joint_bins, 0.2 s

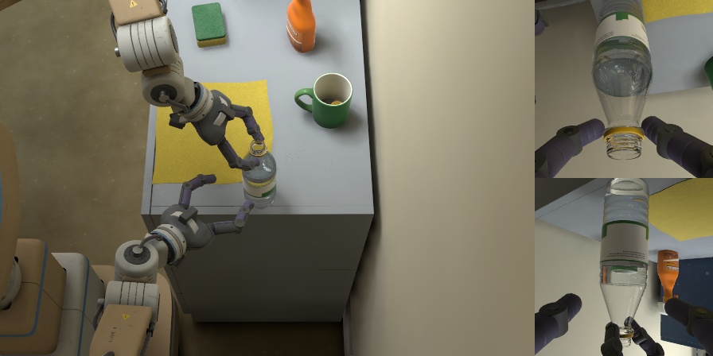R joints 83 5 -124 94 12 -37 5, 453 122 161, 56 73 -41, -79 61 0, 67, tips 0 -42 146, 0 41 146. L joints 108 29 -114 112 -58 -26 70, 501 191 197, 58 -9 -81, 15 99 0, 29, tips 0 22 146, 0 -23 146. Torso joints 560. Camera 537 -410 1321, -1 44 -90, 100 0 -1

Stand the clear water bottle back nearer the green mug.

128 128 128 128 128 128 128 134 128 128 128 128 128 128 128 128 128 128 128 128 128 42 128 126 128 128 130 128 128
